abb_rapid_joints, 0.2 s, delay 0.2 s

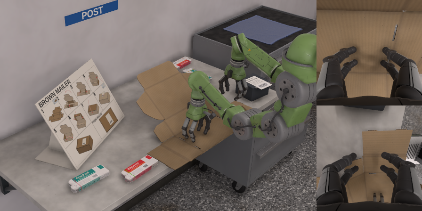R joints 3 14 48 45 133 130 -50, 607 -223 80, 7 1 -100, -100 1 -7, 58, tips 18 -37 146, 18 37 146, -18 36 146, -18 -37 146. L joints -15 16 33 54 135 128 59, 570 69 18, 1 -1 -100, 0 100 -1, 60, tips 19 38 147, 18 -38 147, -18 -38 147, -18 38 146. Torso joints 746. Base. Camera -488 1392 1161, 60 -62 -51, -72 -70 0
T_ROB_R: MoveAbsJ [3.0,14.1,48.1,45.4,133.5,130.1,-49.6], vmax, fine, tool0;
T_ROB_R: g_MoveTo 57.6;
T_ROB_R: Set_thumb [18.3,-37.1,146.3];
T_ROB_R: Set_index [18.4,36.5,146.3];
T_ROB_R: Set_middle [-18.4,36.4,146.4];
T_ROB_R: Set_ring [-18.4,-36.6,146.3];
T_ROB_L: MoveAbsJ [-14.6,16.4,32.5,53.8,134.7,127.8,58.9], vmax, fine, tool0;
T_ROB_L: g_MoveTo 60.5;
T_ROB_L: Set_thumb [19.0,38.2,146.6];
T_ROB_L: Set_index [18.4,-38.3,146.7];
T_ROB_L: Set_middle [-18.4,-38.1,146.7];
T_ROB_L: Set_ring [-18.4,37.8,146.4];
Set_torso [746.2];
Set_base [0.0,0.0,0.0];

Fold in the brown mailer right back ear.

T_ROB_R: MoveAbsJ [3.0,36.2,26.3,32.4,142.0,115.6,-41.1], vmax, fine, tool0;
T_ROB_R: g_MoveTo 57.5;
T_ROB_R: Set_thumb [18.3,-37.1,146.4];
T_ROB_R: Set_index [18.4,36.8,146.3];
T_ROB_R: Set_middle [-18.4,36.7,146.4];
T_ROB_R: Set_ring [-18.4,-36.9,146.4];
T_ROB_L: MoveAbsJ [-14.6,16.4,31.7,53.6,135.2,126.8,59.6], vmax, fine, tool0;
T_ROB_L: g_MoveTo 62.9;
T_ROB_L: Set_thumb [18.6,37.8,146.9];
T_ROB_L: Set_index [18.4,-41.0,147.6];
T_ROB_L: Set_middle [-18.4,-38.5,147.1];
T_ROB_L: Set_ring [-18.4,38.2,146.8];
